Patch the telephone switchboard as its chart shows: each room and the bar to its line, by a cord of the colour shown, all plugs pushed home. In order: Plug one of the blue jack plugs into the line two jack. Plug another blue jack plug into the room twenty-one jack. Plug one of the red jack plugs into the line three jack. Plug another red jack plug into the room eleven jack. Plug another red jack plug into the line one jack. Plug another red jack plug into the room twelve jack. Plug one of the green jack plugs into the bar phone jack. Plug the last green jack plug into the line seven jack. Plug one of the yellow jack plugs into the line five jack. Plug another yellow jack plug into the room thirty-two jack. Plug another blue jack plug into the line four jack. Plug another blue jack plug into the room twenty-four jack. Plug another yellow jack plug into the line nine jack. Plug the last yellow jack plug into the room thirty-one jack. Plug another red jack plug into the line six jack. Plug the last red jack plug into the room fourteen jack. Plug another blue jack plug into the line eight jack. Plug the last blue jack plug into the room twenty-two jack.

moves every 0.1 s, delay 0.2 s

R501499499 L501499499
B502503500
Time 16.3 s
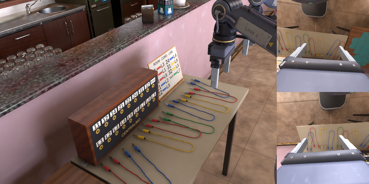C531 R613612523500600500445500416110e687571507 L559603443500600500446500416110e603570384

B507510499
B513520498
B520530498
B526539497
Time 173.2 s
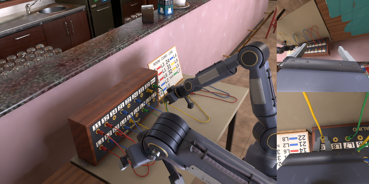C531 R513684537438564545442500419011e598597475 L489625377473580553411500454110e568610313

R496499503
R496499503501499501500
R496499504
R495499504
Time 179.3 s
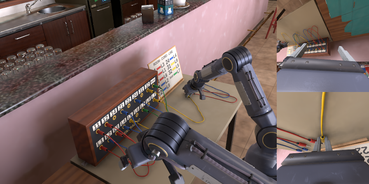C531 R554702575478582552408500461012e587606486 L489625377473580553411500454110e568610313

hold
hold
R501489499
R499478498500498500500
R493466492500496500500
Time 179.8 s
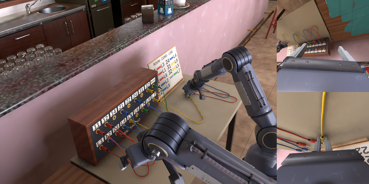C531 R554702575478582552408500461012e587606486 L489625377473580553411500454110e568610313

R486460484500494500500e507486475
R479459475500492500500e507485471
R475462471500492500500
R473463469500492500500
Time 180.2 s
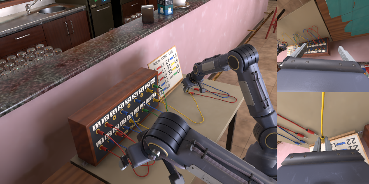C531 R550687570474582551411500454012e590601479 L489625377473580553411500454110e568610313

R473463468500491500500
R473463468500491500500
R473464469500491500500
R471464467500491500500
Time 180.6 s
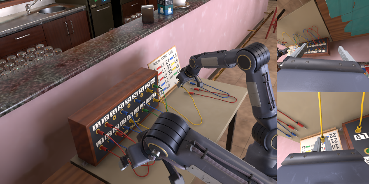C531 R539672557468582547417501443012e595596468 L489625377473580553411500454110e568610313

R471468466500491500500
R469473463499491500500
R467479461499491501500e499499484
R466487459500491501500
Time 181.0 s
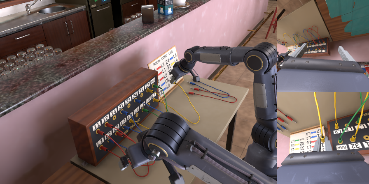C531 R527658542462582543426501433012e599593460 L489625377473580553411500454110e568610313

R464494457500491500500
R464499456500491500500
R466504459500491500500
R471513468500492500500
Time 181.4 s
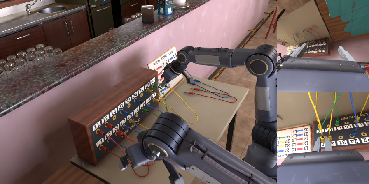C531 R513653524457582537435500424012e598593453 L489625377473580553411500454110e568610313

R477522480500494500500
R482522494
R487514504
R493506505
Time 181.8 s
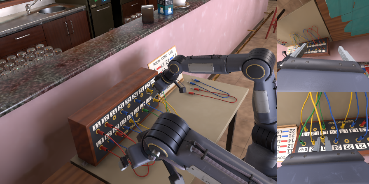C531 R502660512454582533443501418012e593595450 L489625377473580554411500454110e568610313

hold
hold
hold
hold
hold
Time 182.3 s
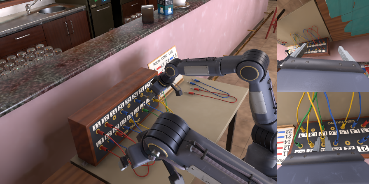C531 R499662513454582533443500418012e588596451 L489625377473580554411500454110e568610313

hold
R502499501
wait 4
R499499502
R498500503
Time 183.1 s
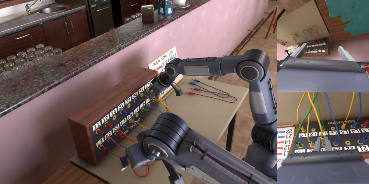C531 R499662514454582533443500418012e589596451 L489625377473580554411500454110e568610313

R496500504
R496499503
R496499503
R497499503
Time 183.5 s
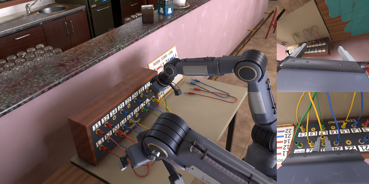C531 R497663515454582533443501418012e587597451 L489625377473580554411500454110e568610313

R497499504
R497499504500500501500
R497499504
R496499505
